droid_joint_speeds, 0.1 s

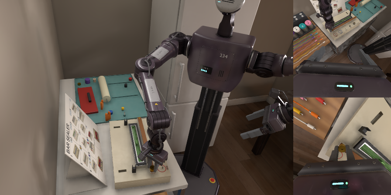R joints 82 12 -101 56 -75 1 143, 580 -91 976, 0 0 -100, -15 -99 0, 23. L joints 138 66 -126 103 -63 54 49, 468 219 1288, -2 -67 -74, -100 3 0, 110. Torso joints 877. Base. Camera 1215 148 1830, -75 -35 -57, -46 89 6

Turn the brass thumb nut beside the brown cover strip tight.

[0.01, 0.09, -0.02, 0.16, 0.08, -0.02, 1.10, 0.84, 0.00, 0.00, 0.00, 0.00, 0.00, 0.00, 0.00, 0.00, 0.000, 0.000, 0.000, 0.00]
